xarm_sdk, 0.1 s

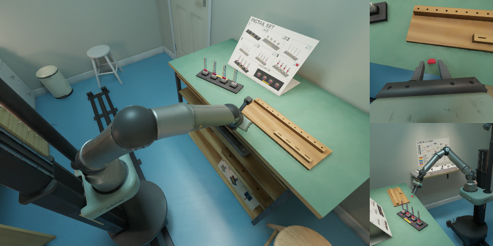R 672 -124 44, 59 16 -79, 26 -97 0, 35. Base. Camera 224 -467 697, 26 58 -77, 87 -49 -8
arm.set_servo_cartesian([671.8, -123.9, 43.7, -179.8, -37.7, 14.7])
arm.set_gripper_position(271)
base.move(0.0, 0.0, 0.0)

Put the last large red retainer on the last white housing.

arm.set_servo_cartesian([677.5, -122.3, 28.8, -180.1, -37.2, 14.9])
base.move(0.0, -0.1, 0.0)
